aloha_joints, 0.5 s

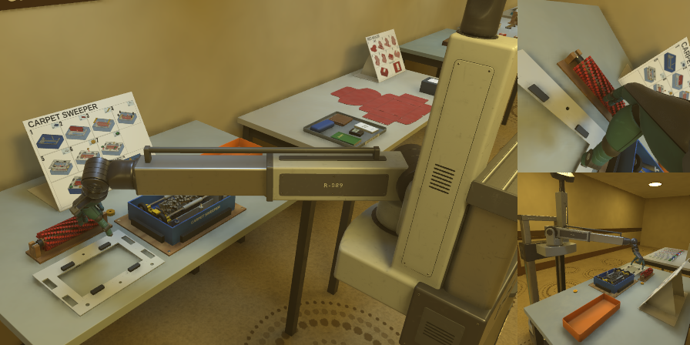R joints -38 85 294 -29 -70 36, 745 438 79, -13 -26 -96, 99 3 -14, 93, tips 15 -10 122, 24 103 119, 6 105 123, -9 32 81, -18 33 72. Torso joints 709. Base. Camera -285 1101 912, 52 -71 -48, -78 -62 8
[-0.655, 1.490, 0.294, -0.501, -1.220, 0.633, 1.00, 0.015, -0.010, 0.122, 0.024, 0.103, 0.119, 0.006, 0.105, 0.123, -0.009, 0.032, 0.081, -0.018, 0.033, 0.072, 0.709, 0.000, 0.000, 0.000]

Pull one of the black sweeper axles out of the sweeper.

[-0.598, 1.546, 0.269, -0.435, -1.250, 0.556, 0.94, 0.015, -0.003, 0.122, 0.024, 0.097, 0.121, 0.006, 0.098, 0.123, -0.009, 0.031, 0.078, -0.018, 0.033, 0.070, 0.709, 0.000, 0.000, 0.000]
